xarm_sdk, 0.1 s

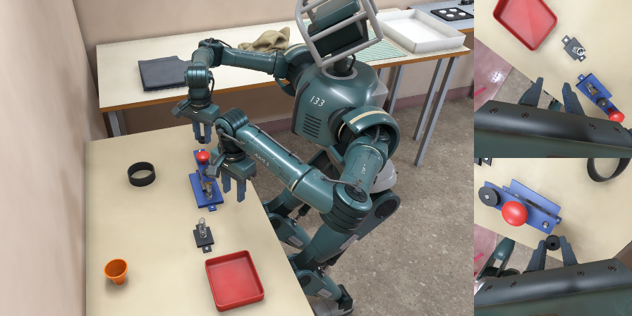R 436 -60 948, 0 0 -100, 66 -75 0, 27. L 418 227 972, 0 0 -100, 50 -87 0, 39. Base. Camera 613 945 1691, -21 -74 -63, -96 28 -1
right.set_servo_cartesian([435.8, -60.2, 947.6, 180.0, 0.3, 41.6])
right.set_gripper_position(211)
left.set_servo_cartesian([418.0, 226.6, 971.7, -179.8, 0.1, 30.0])
left.set_gripper_position(299)
base.move(0.0, 0.0, 0.0)

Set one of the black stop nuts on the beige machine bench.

right.set_servo_cartesian([411.7, -95.2, 921.6, 180.0, 0.3, 33.1])
right.set_gripper_position(133)
left.set_servo_cartesian([417.7, 225.7, 971.7, -179.7, 0.1, 30.0])
base.move(0.1, 0.0, 0.0)
